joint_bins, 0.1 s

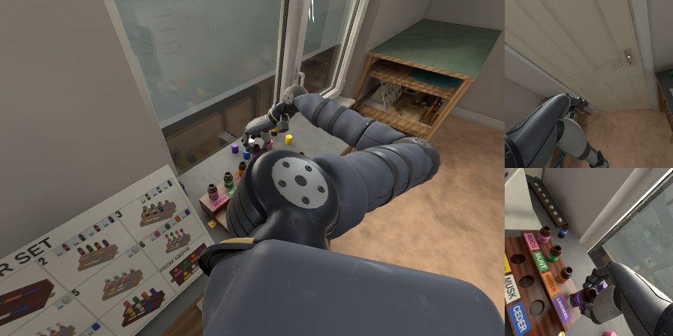R joints 109 142 -105 104 99 -62 -42, 180 -630 129, 0 0 -100, 100 -1 0, 23, tips 14 28 124, 23 65 125, 6 66 125, -10 43 56, -22 41 51. L joints 104 67 -54 113 88 -107 43, 440 320 475, 0 0 -100, -100 0 0, 96, tips 15 12 123, 21 -106 124, 4 -106 125, -13 -107 122, -28 -104 102. Torso joints 711. Base. Head -77 46. Camera 68 -79 623, 16 -68 -72, -97 -22 0

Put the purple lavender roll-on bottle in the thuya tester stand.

129 128 126 128 127 129 128 21 128 128 128 128 128 128 128 128 128 128 128 128 128 128 128 128 128 128 128 128 128 128 255 128 128 128 128 128 128 128 128 128 128 128 128 128 128 128 128 128 128 128 128 128
